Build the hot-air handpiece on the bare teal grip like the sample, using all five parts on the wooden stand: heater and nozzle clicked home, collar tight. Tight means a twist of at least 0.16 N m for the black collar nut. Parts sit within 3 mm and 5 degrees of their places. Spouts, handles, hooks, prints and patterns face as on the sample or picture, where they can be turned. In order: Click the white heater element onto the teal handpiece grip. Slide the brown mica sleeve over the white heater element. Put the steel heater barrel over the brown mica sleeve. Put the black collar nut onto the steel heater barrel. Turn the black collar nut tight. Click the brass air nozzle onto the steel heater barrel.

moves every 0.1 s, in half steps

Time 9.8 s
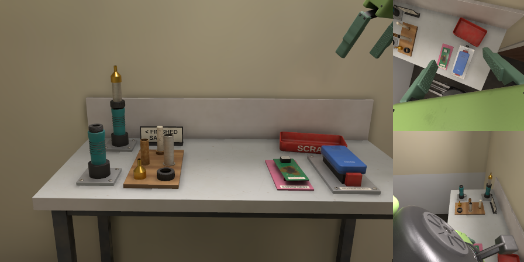C518 R587519447469586541586506552104e599382339

hold
B500500504
B500500514
B500500527
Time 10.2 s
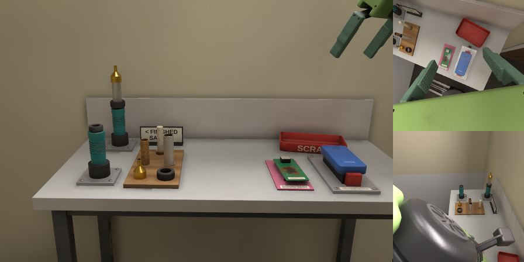C518 R582519446468586540584506554104e597382339

B500500540
B500500552
B500500561
B500500568
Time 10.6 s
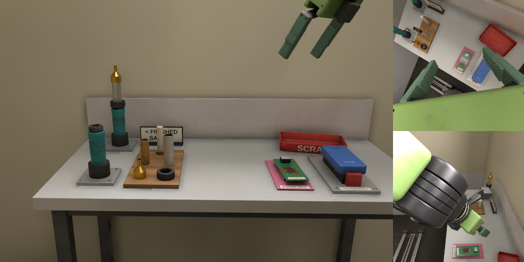C518 R550519442462586534574506567104e584382339

B500500572
B500500574
B500500573
B500500570
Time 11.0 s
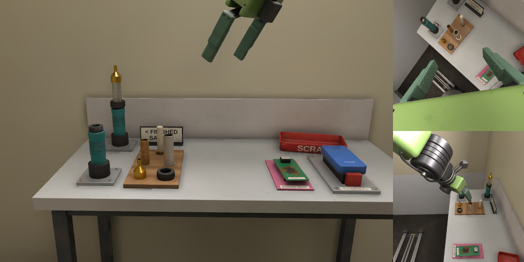C518 R510519428456586525557506582104e566382336

B500500564
B500500555
B500500545
B500500533
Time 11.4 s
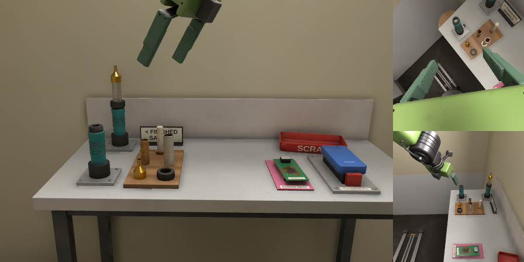C518 R483519413452586518544506590104e552382330

B500500519
hold
hold
hold
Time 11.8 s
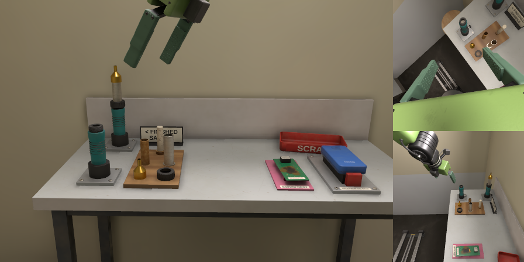C518 R480519411452586517542506591104e550382328

hold
R493504508503516501500
R485508516505532502500
R475514521505538502500
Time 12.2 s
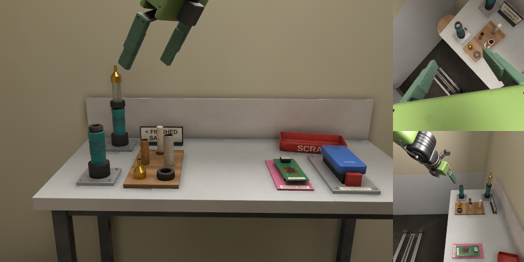C518 R478520413454585526555504583104e548382328

R468518526506538504500
R461522530508536503500
R460522528508536503500
R458522529508538503500
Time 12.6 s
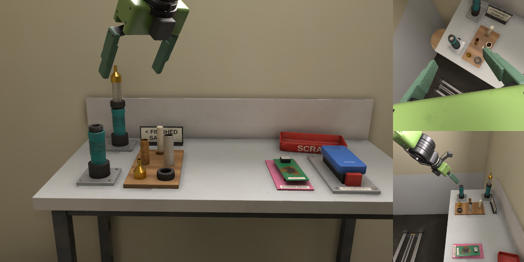C518 R470525419462582542576502565104e540385330

R461522530508538503500
R461524530508536503500
R463524529510536502500
R467522527511536504500
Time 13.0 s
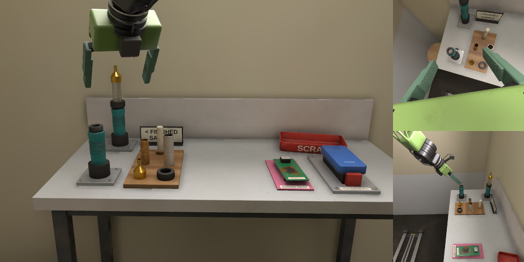C518 R461530426475579556591500541104e528391334

R471522523511536504500
R478522519510536502500
R485522514510536502500
R494520510507528501500
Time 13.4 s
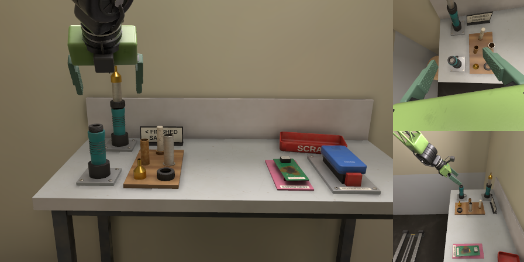C518 R457535430489574566599500515104e516397336

R498520505504520500500
R502514504
R500508500
hold
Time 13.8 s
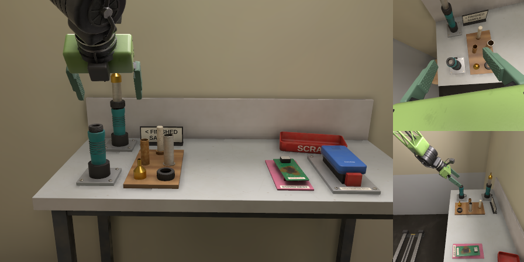C518 R457538430494573568600500509104e512400338

hold
hold
hold
R511510523500502500460
R526520550500502500460
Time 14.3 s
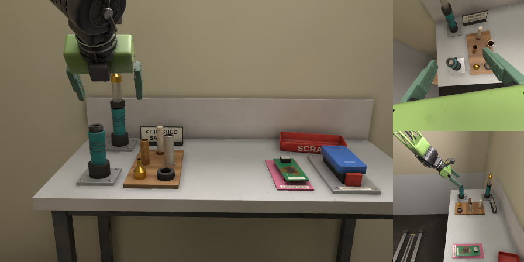C518 R458538432494573568600500509103e512400339

R538530573500500500460
R542530582500498500460
R545536587500500500460
R545538587502500499470
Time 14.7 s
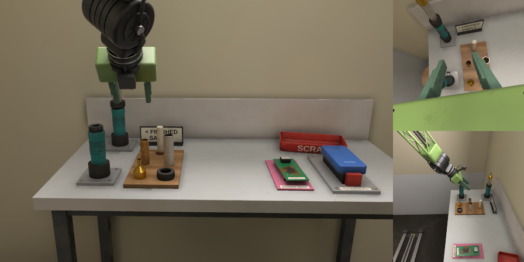C518 R467546449494574568600500509050e515407352

R543538584
R540540583
R536540569
R526538554
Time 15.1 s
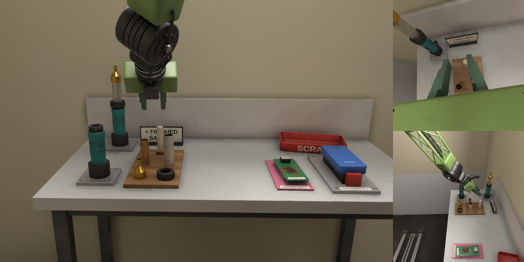C518 R476555467494573568600499509034e518415366

R514534529
R504532509
R500518500
hold
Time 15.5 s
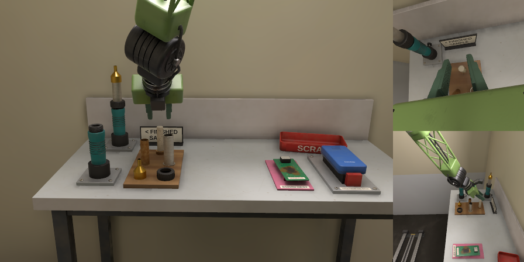C518 R478561470494573568600499509034e517420371

hold
R500526500
R501552502
R501560502
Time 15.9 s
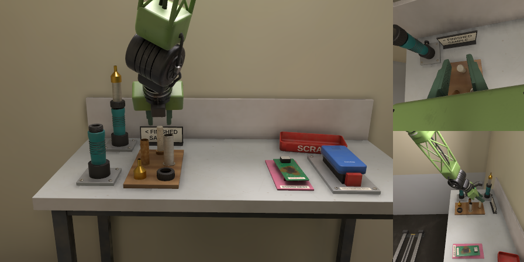C518 R478567471494573568600499509034e515423374

R500546500
R499526498
R500510500
hold
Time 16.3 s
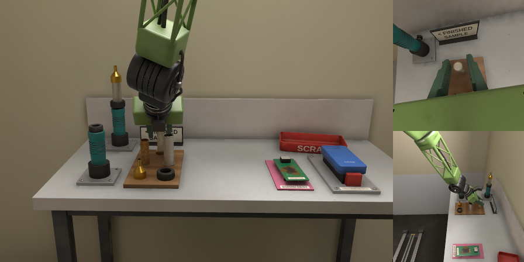C518 R478573471494573568600499509034e513427377

R500500500500500500466
hold
hold
hold
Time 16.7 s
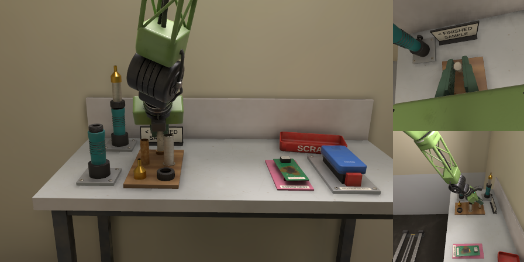C518 R478573471494573568600499509017e513427377

hold
hold
hold
hold
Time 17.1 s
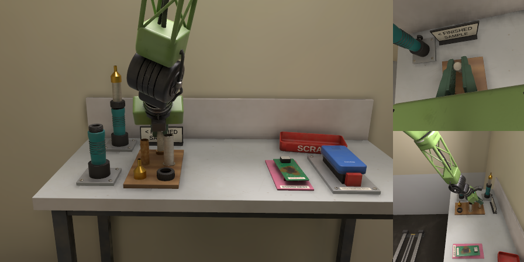C518 R478573471494573568600499509014e513427377

R500474500
R496450497
R483436479
R465440464
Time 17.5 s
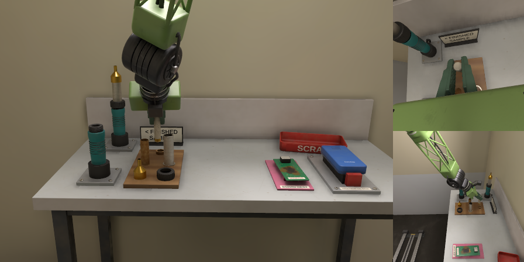C518 R475563468494573568600500509014e515421372

R451440450
R445442442
R441444438
R440446436
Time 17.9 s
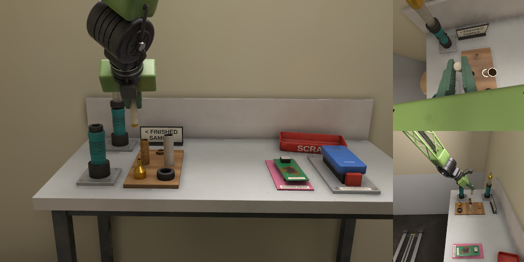C518 R463550455494573568600499509014e511413359

R438450437
R438456437
R445464442
R455476453
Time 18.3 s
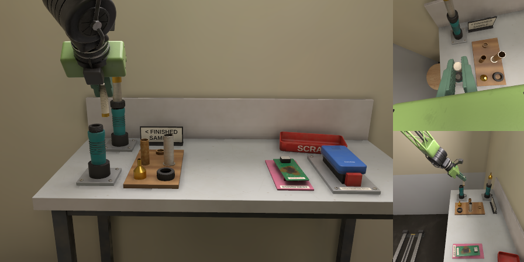C518 R450541442494573568600499509014e507407346

R470492470
R484506485
R493510495
hold
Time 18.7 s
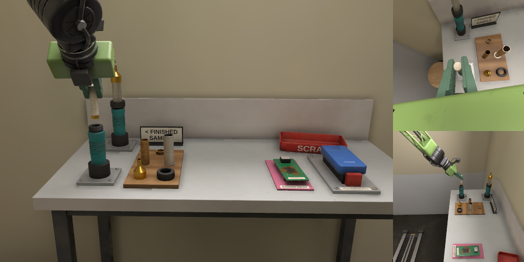C518 R447541439494573568600499509014e505407343

hold
hold
R500512500
R500520500
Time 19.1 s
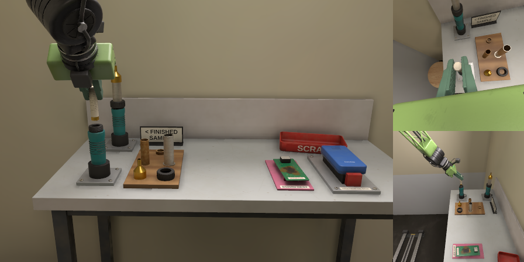C518 R447543438494573568600500509014e504407344

R501522502
R500516500
R500514500
R500514500
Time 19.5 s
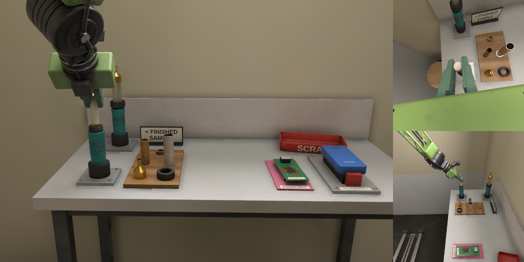C518 R447547439494573568600499509014e502409345

R500514500
R499512503
R499516503
R499520503498500501500
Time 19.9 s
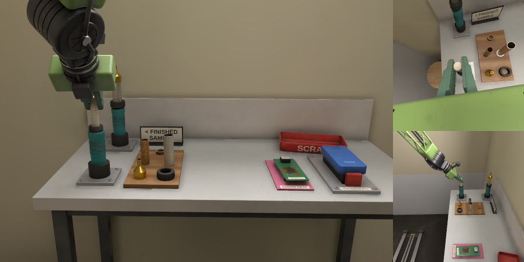C518 R447547439494573568600500509014e502410346

hold
hold
R501508502
R501500502
R501498502
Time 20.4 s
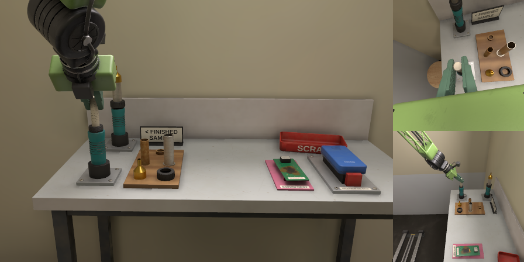C518 R447547439494573568600500509014e502410346

hold
hold
R500498500500500500522
hold
hold
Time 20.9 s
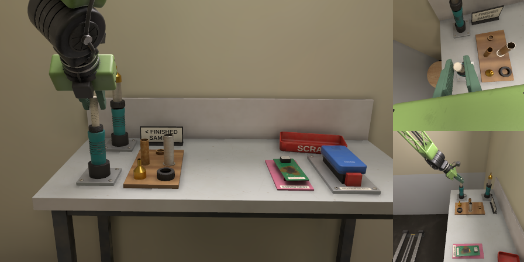C518 R447547439494573568600500509023e502410346

hold
R500500500
hold
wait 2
R500472500
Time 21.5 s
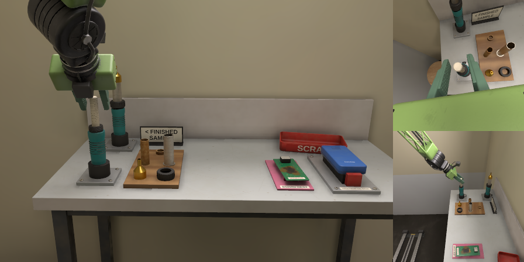C518 R447547439494573568600500509036e502410346

R500446500
R503440501
R507456505
R525484515
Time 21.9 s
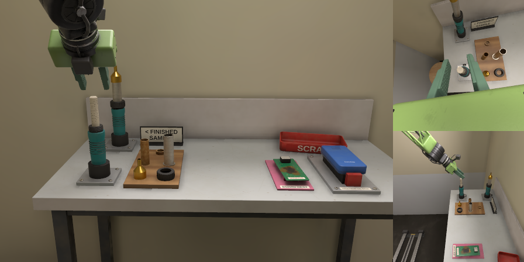C518 R448536439494573568600500509036e507404342

R544512527
R559542538502502499500
R565560542
R562570541
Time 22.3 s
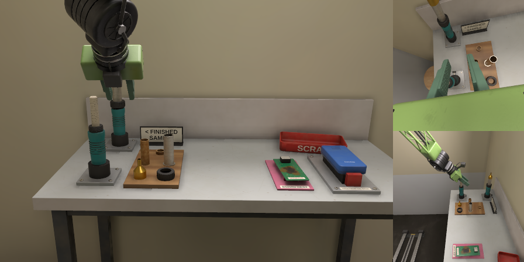C518 R460543446495573569600500508036e511407349

R558578537501500502500
R544578527
R534574519
R518558509
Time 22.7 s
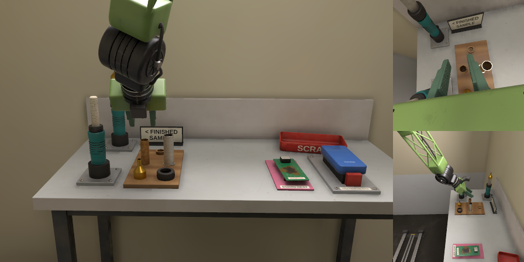C518 R470560453494572569600500508036e510415362

R506540504
R500520500502500499500
hold
hold
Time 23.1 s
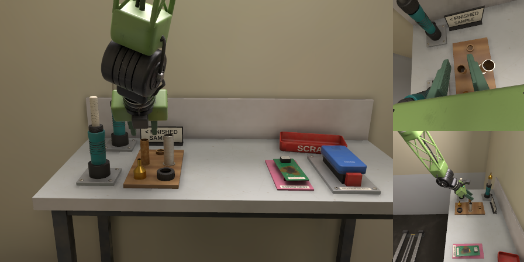C518 R470565453494572569600500508036e508419365

hold
R501524502
R501544502
R501552502
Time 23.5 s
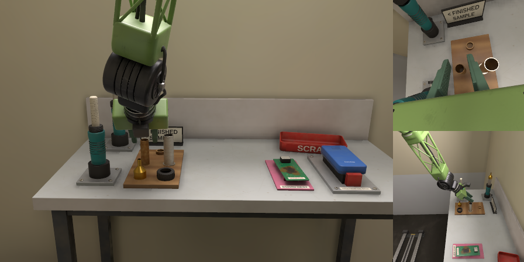C518 R471572454494572569600500508036e507422367

R501540497
R499522498
R500510500
hold
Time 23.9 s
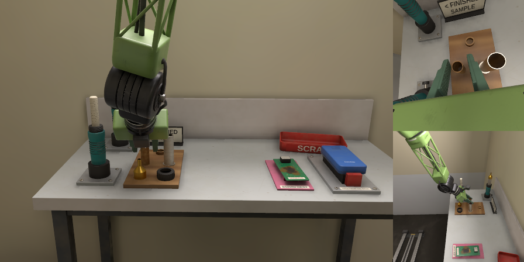C518 R471576453494572569600500508036e505426370

R500500500500500500478
hold
hold
hold
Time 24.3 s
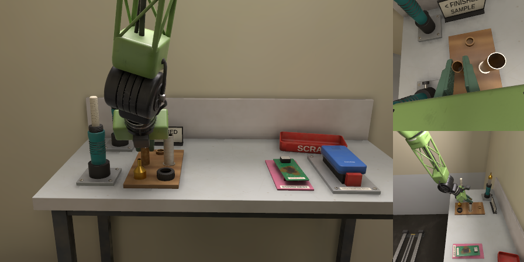C518 R471576453494572569600500508019e505426370

hold
hold
R500470500
R500438500
R497414495
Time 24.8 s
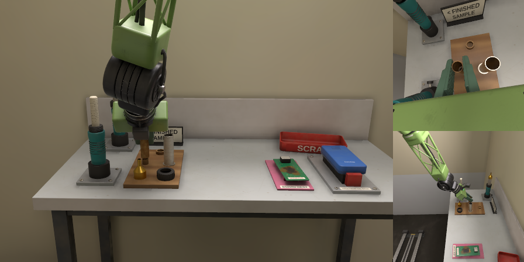C518 R471569453494572569600500508019e507421367

R491408495
R482402491
R475402485
R465408477
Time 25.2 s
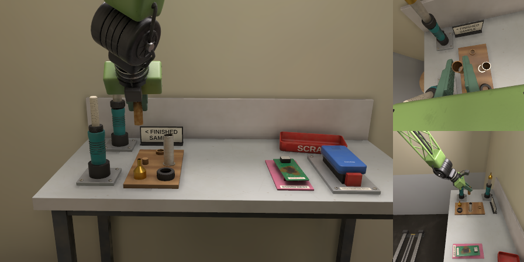C518 R467549451494572569600500508019e513409355

R456414473
R447422468
R440432463
R441450462
